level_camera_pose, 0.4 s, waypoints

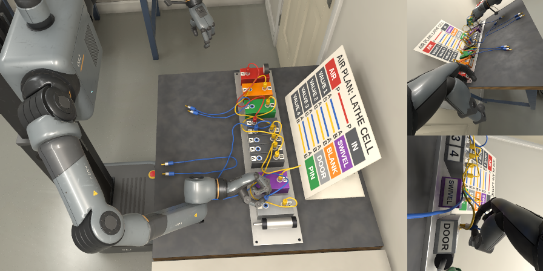R 147 1050 439, 78 41 -47, 61 -36 70, 2, tips 17 31 108, 25 54 110, 6 45 63, -14 44 56. L -53 1015 1089, 0 100 1, -59 -1 80, 39, tips 17 -8 116, 27 -85 117, 6 -44 75, -13 -40 66. Base. Camera 1137, -4 84 54, 100 5 0
R537762360578541453561464570002t500500500i500500500m500500500r500500500 L487754522500600501441499580039t500500500i500500500m500500500r500500500 B500500500

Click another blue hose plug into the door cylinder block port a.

R537762356578541453561464570000t503511495i499488491 L487753522500600501441499580040t500501500r500500499
